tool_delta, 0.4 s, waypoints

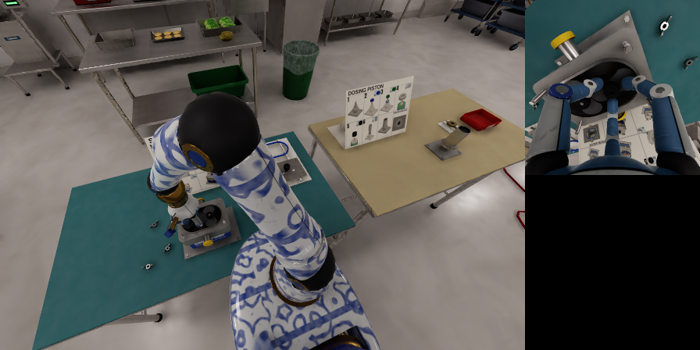R -249 656 273, 0 100 0, -78 0 62, 32, tips 0 -24 146, 21 12 146, -21 12 146. Base. Head -20 54. Camera 809, 0 81 58, 100 0 0

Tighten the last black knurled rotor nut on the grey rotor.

R500500499500500399499t500500500i500500500m501500500 B500500500
